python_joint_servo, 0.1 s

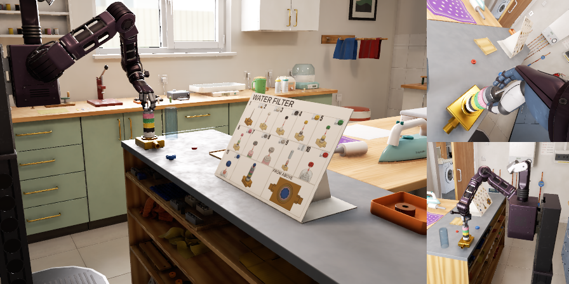R joints 126 7 -138 109 103 -78 157, 454 -94 167, 0 0 -100, 25 -97 0, 37, tips 12 14 104, 21 64 106, 5 64 105, -8 36 48, -19 35 45. Torso joints 725. Base. Camera -122 -1652 419, 48 84 -24, 87 -50 -1
arm.servo_j([2.202, 0.121, -2.411, 1.894, 1.801, -1.353, 2.743])
arm.gripper.move(0.037)
arm.move_thumb(0.012, 0.014, 0.104)
arm.move_index(0.021, 0.064, 0.106)
arm.move_middle(0.005, 0.064, 0.105)
arm.move_ring(-0.008, 0.036, 0.048)
arm.move_little(-0.019, 0.035, 0.045)
torso.move(0.725)
base.move(0.000, 0.000, 0.000)

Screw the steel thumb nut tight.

arm.servo_j([2.201, 0.121, -2.411, 1.895, 1.801, -1.353, 2.742])
arm.gripper.move(0.039)
arm.move_thumb(0.013, 0.014, 0.104)
arm.move_index(0.020, 0.065, 0.105)
arm.move_middle(0.005, 0.065, 0.105)
arm.move_ring(-0.008, 0.034, 0.052)
arm.move_little(-0.018, 0.034, 0.046)
